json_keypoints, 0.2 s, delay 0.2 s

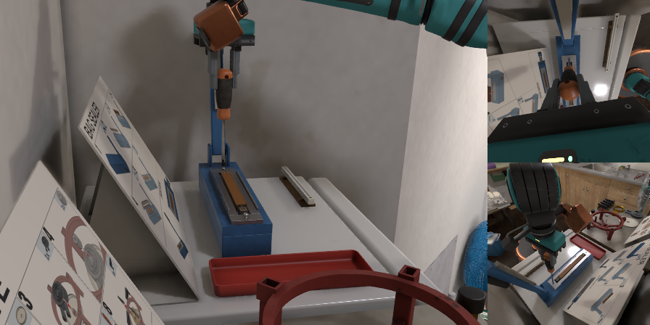R 649 -436 256, -1 -3 -100, -100 -3 1, 31. Camera 975 570 429, -33 -89 -31, -94 34 2
{"arm": {"points": [649.7, -431.6, 376.2, 674.3, -435.0, 256.1, 623.5, -436.3, 256.4]}}

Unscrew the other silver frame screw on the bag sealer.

{"arm": {"points": [647.2, -431.1, 376.4, 657.4, -452.6, 257.0, 635.6, -417.2, 256.0]}}
